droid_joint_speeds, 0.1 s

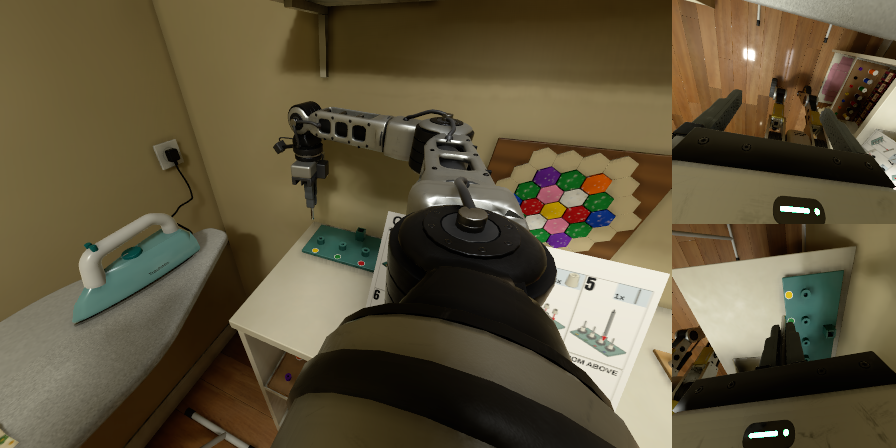R joints 86 86 -84 78 -91 92 -17, 371 -579 201, 0 0 -100, 15 -99 0, 7. L joints 134 42 -116 122 120 -80 69, 339 150 309, 0 0 -100, 0 -100 0, 110. Torso joints 469. Base. Head -66 35. Camera 76 -80 539, 33 -74 -58, -91 -41 0

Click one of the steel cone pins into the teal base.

[-0.25, -0.20, -0.12, -0.60, 0.08, -0.37, -0.44, 1.00, 0.00, 0.00, 0.00, 0.00, 0.00, 0.00, 0.00, 0.00, 0.000, 0.000, 0.000, 0.00, 0.00, 0.00]
